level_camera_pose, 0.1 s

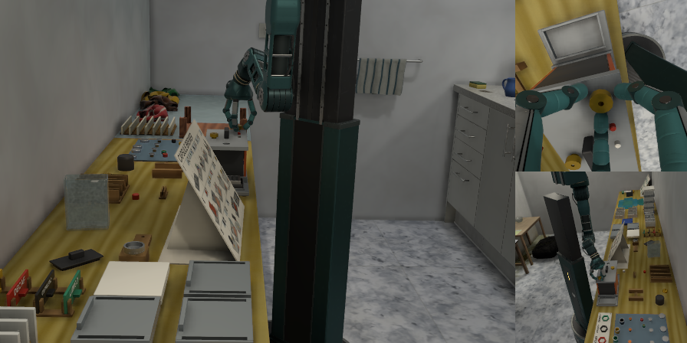R -53 441 2127, 0 100 0, 75 0 -67, 36, tips 0 -27 152, 23 13 152, -23 13 152. Base. Camera 620, 1 27 96, 100 -3 0
R487610782500600500575500433036t500500500i500500500m500500500 B500500500

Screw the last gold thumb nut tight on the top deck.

R487607782500600500578500438030t500504500i495498500m505497500
